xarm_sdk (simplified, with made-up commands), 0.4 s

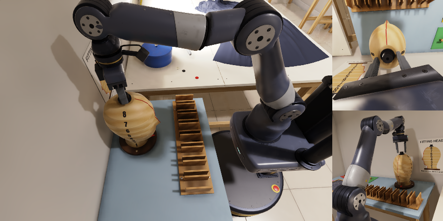R 621 11 270, 0 0 -100, -25 97 0, 50. Base. Camera 489 367 627, 0 -62 -79, -100 4 -3
arm.set_servo_cartesian([621.2, 11.5, 269.8, -179.9, -0.1, -165.7])
arm.set_gripper_position(386)
base.move(0.0, 0.0, 0.0)

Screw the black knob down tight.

arm.set_servo_cartesian([586.0, 11.2, 310.7, -177.9, 9.0, -165.6])
